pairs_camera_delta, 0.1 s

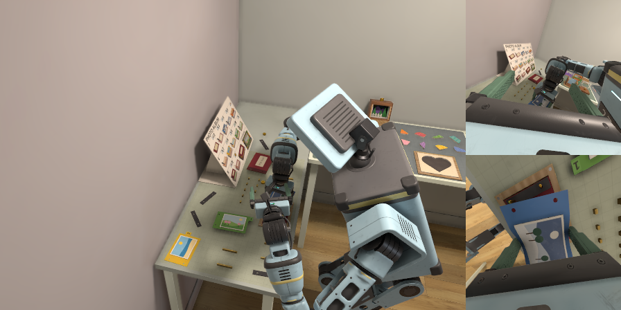R 202 209 1619, 1 79 61, -89 -27 36, 95. L 128 121 1283, -1 -55 83, 99 -11 -6, 110. Base. Camera 1222, 0 -79 -61

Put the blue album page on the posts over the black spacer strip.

R: position x=-1 y=+9 z=+3 rotation rx=+0.0 ry=-6.4 rz=-4.9 grip=-1 | L: position x=+0 y=+0 z=+0
